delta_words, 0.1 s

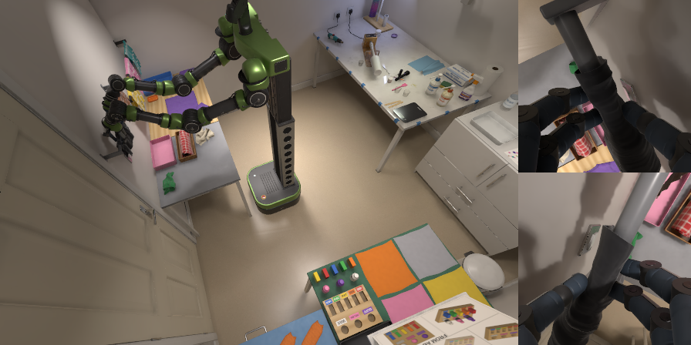R -936 958 1006, -23 97 -8, 62 21 75, 21, tips 0 -24 145, 12 21 147, -12 7 148. L -882 957 858, -22 97 -8, -96 -21 17, 21, tips 0 24 145, 12 -20 147, -12 -7 148. Base. Camera 1595, -10 85 53, 99 11 0

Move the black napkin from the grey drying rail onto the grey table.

R up 5 tipaway 0 close 15t500517494i500487496m500485493 L left 1 up 4 tipaway 0 close 21t500484495i500513496m500515493 B500500500
